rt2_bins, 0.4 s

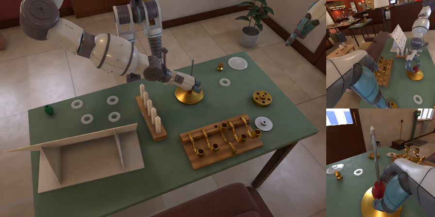R 530 96 74, -35 45 -82, 76 65 2, 42, tips 22 24 153, 34 87 155, 9 87 154. L 684 431 396, -28 -20 -94, -57 82 0, 81, tips 22 12 152, 21 -123 154, 9 -54 94. Base. Camera 1267 -291 941, -58 20 -79, 32 95 0

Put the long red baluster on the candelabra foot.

0 128 128 129 128 128 128 157 128 119 129 129 133 129 128 133 129 91 131 84 126 132 123 135 128 117 128 128 139 127 128 128 128 128 128 128
